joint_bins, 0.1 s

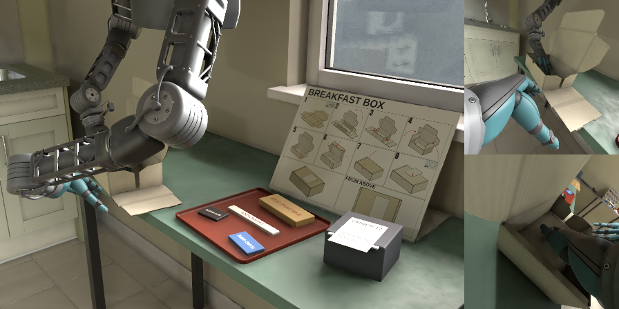R joints -37 56 -25 118 59 -47 -80, 129 -239 802, 3 -11 -99, -20 97 -11, 29, tips 55 104 74, 27 143 97, 5 153 102, -18 145 98. L joints 24 25 -63 78 91 -82 -50, 241 49 842, -70 10 -71, 15 99 -1, 96, tips 16 12 123, 21 -105 124, 4 -106 125, -12 -107 121. Torso joints 512. Base. Camera 507 1123 1330, -48 -81 -33, -86 51 0

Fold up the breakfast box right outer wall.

128 128 128 128 128 128 128 38 128 128 128 128 128 128 128 128 128 128 128 128 128 127 128 126 128 128 127 193 128 125 128 128 131 128 128 130 128 128 131 128 128 128 128 128
